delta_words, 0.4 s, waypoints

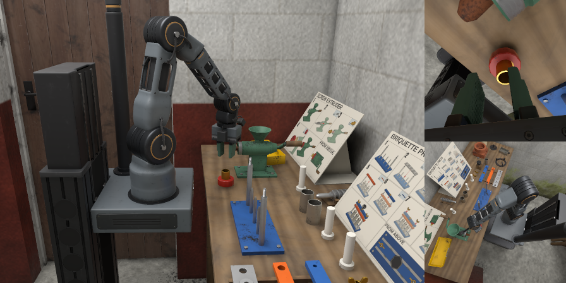R 55 453 1199, 1 100 -1, 90 -1 -43, 32. Base. Camera 1366, 0 32 95, 100 -1 0

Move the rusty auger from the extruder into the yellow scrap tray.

R right 5 up 22 away 37 tipaway 1 cw 34 B500500500
